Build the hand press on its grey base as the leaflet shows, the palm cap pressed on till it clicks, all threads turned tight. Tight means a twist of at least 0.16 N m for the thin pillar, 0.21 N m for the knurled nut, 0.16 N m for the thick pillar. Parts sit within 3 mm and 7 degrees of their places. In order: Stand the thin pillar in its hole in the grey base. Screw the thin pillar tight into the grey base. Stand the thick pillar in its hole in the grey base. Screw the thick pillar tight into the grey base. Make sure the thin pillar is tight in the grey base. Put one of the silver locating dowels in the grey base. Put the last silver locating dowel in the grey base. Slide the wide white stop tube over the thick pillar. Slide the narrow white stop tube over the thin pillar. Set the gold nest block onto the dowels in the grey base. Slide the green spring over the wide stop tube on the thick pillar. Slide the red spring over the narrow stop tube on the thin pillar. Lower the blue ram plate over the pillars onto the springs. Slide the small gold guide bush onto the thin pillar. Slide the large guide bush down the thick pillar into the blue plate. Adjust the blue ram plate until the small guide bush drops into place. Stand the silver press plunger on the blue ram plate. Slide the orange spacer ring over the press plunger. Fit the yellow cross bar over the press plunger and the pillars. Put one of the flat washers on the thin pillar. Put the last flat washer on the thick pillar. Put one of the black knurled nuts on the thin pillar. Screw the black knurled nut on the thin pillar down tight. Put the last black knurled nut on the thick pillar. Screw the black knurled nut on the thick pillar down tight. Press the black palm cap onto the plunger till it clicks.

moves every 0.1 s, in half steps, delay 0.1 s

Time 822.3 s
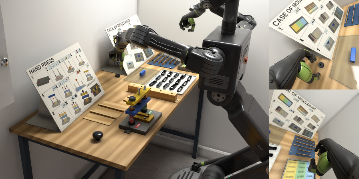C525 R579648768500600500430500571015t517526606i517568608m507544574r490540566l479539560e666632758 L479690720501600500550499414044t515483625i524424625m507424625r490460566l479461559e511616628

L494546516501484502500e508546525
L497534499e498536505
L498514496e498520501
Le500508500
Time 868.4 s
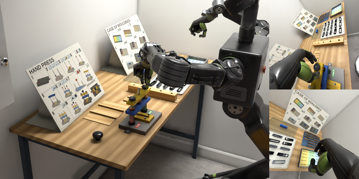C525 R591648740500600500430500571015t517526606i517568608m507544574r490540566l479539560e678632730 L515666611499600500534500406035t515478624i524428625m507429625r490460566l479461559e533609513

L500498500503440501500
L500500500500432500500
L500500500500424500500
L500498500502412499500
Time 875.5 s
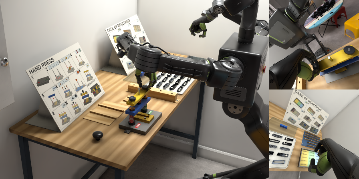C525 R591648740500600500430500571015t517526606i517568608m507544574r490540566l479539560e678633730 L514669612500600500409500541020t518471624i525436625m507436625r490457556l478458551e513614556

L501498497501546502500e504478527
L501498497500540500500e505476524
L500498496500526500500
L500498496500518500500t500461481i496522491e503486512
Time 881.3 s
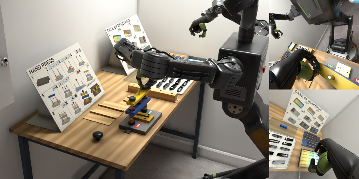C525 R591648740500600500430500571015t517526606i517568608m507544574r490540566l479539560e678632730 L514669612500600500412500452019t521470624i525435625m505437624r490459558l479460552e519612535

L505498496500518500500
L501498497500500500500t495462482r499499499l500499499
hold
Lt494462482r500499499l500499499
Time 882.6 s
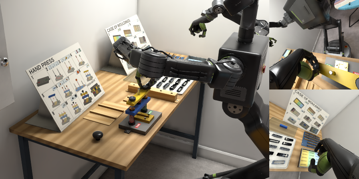C525 R591648740500600500430500571015t517526606i517568608m507544574r490540566l479539560e678632730 L514669612500600500406500466020t520471624i526435625m505437624r490457556l478459551e517613538

hold
L501498497500500500500
Lt491462482i495521492
hold
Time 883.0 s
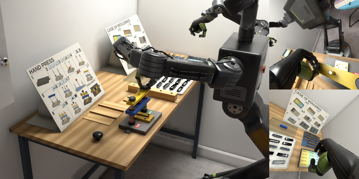C525 R591648740500600500430500571015t517526606i517568608m507544574r490540566l479539560e678632730 L514669612500600501406500466020t519470624i525435625m505436624r490457556l478459551e517613538

hold
Lt492467485i497519493m501514493
Lt495486496i499508498m501506498
Lt500501500i500499500m500499500
Lt500503500i500497500m500497500
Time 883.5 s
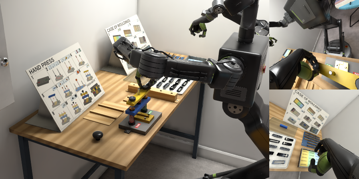C525 R591648740500600500430500571015t517526606i517568608m507544574r490540566l479539560e678632730 L514669612500600501406500466022t519472624i524434626m505436625r490457556l478459551e517613538

Lt500504500i500495500m500495500
Lt498508500i500493500m500491500r500501502l500500502
Lt497507500i500495500m501492501r500502506l500501503
Lt497504500i500498500m501496501r500501505l501502506
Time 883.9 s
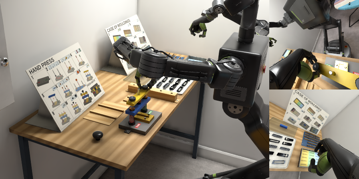C525 R591648740500600500430500571015t517526606i517568608m507544574r490540566l479539560e678632730 L514669612500600500406500467037t518479624i524427626m505427625r490458558l478459552e517613539

Lm501500500r500501503
L503492496t499499500r500500502l500500503
L503482496500502500500t499499500m500501500r500500502l500500502
L503470496r500500502l500500502
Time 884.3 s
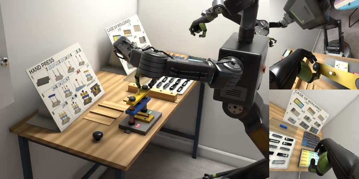C525 R591648740500600500430500571015t517526606i517568608m507544574r490540566l479539560e678632730 L514667612500600500406500467037t516479624i524427626m506427625r490459563l478460557e517613538

L504462498500502500500r500500502
L502458499r500500502
L501456497l500500501
L501470497r500500502e504484503
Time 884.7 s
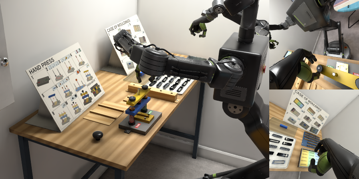C525 R591648740500600500430500571015t517526606i517568608m507544574r490540566l479539560e678632730 L515659612500600500405500468037t515479624i524427626m506427625r490459565l478460559e518610539

Lr500501501
hold
hold
L483488479500484500500t500503500i500497500m500496500
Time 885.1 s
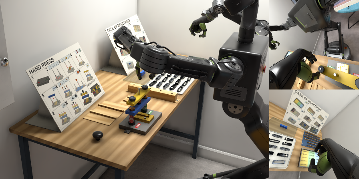C525 R591648740500600500430500571015t517526606i517568608m507544574r490540566l479539560e678632730 L515658612500600500405500468037t515479624i524427626m506427625r490460566l478460559e518609539

L464478457500466500500t500511500i500489500m500489500
L442482430500446500500e528506429
L425494412500430500500e537514416
L417498405502424499500e542520416
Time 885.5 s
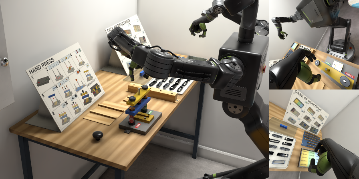C525 R591648740500600500430500571015t517526606i517568608m507544574r490540566l479539560e678632730 L503655599500600500424500436057t515489624i524417626m506417625r490460566l478460559e524610525

L416498403502422499500e541520427
L417498405500422500500
L417500405499422498500
L417500405499422498500
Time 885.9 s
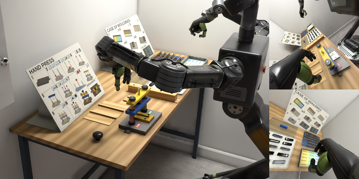C525 R591648740500600500430500571015t517526606i517568608m507544574r490540566l479539560e678632730 L484655579501600500472501404059t515490624i524416626m506416625r490460566l478460559e532615511

L418502408498422501500
L424512415498424501500e529514468
L434530427498432501500e524512475
L455568453498458501500e515518484
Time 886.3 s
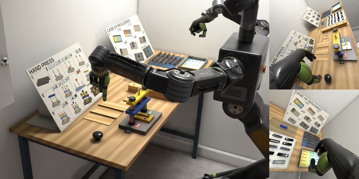C525 R591648740500600500430500571015t517526606i517568608m507544574r490540566l479539560e678632730 L468658560501600500527500404059t515490624i524416626m506416625r490460566l478460559e538619505

L477604480499484503500
L491624495
L497622499
L501598502
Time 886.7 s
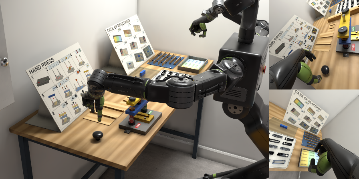C525 R591648740500600500430500571015t517526606i517568608m507544574r490540566l479539560e678633730 L465683557501600500533500406059t515490624i524416626m506416625r490460566l478460559e538625504

L501566502
L501534502
L502514499
L501502502
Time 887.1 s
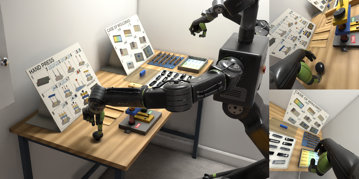C525 R591648740500600500430500571015t517526606i517568608m507544574r490540566l479539560e678633730 L465692557500600500533500406059t515490624i524416626m506416625r490460566l478460559e537627504

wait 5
L501498502
hold
hold
hold
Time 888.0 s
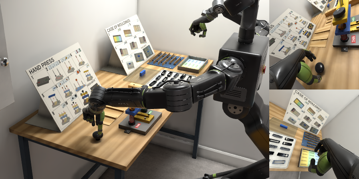C525 R591648740500600500430500571015t517526606i517568608m507544574r490540566l479539560e678633730 L465692558500600500533500406059t515490624i524416626m506416625r490460566l478460559e537627504

L501508502
L502516504
L501524502
L499528503500498500500
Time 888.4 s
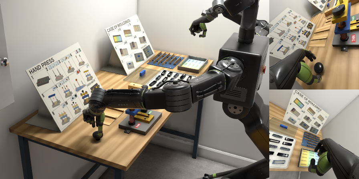C525 R591648740500600500430500571015t517526606i517568608m507544574r490540566l479539560e678633730 L465696558500600500533500406059t515490624i524416626m506416625r490460566l478460559e536628505

L500526500
L500518500
L500510500
hold
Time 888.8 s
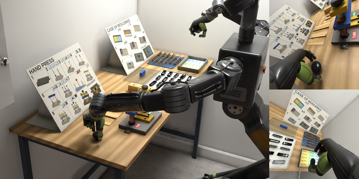C525 R591648740500600500430500571015t517526606i517568608m507544574r490540566l479539560e678633730 L465700558500600500534500406059t515490624i524416626m506416625r490460566l478460559e535629506

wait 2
Lt500494500i500504500m500505500
hold
Li500505500m500505500
Lt500496500i500505500m500505500
